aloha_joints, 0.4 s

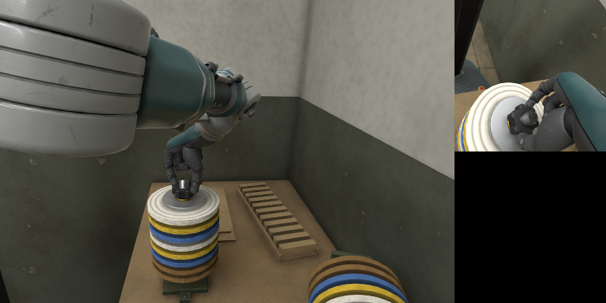R joints 88 80 -102 121 120 -68 -79, 336 -214 246, -1 0 -100, -35 94 0, 23, tips 12 21 125, 18 73 125, 6 45 63, -10 43 56, -22 42 51. Torso joints 775. Base. Camera 134 -718 527, 48 80 -36, 86 -50 4
[1.538, 1.392, -1.774, 2.111, 2.088, -1.195, -1.383, 0.24, 0.012, 0.021, 0.125, 0.018, 0.073, 0.125, 0.006, 0.045, 0.063, -0.010, 0.043, 0.056, -0.022, 0.042, 0.051, 0.775, 0.000, 0.000, 0.000]

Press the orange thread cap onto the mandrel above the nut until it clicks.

[1.594, 1.350, -1.708, 2.130, 2.121, -1.290, -1.349, 0.34, 0.015, 0.015, 0.124, 0.016, 0.079, 0.125, 0.006, 0.045, 0.070, -0.010, 0.040, 0.062, -0.022, 0.040, 0.056, 0.775, 0.000, 0.000, 0.000]
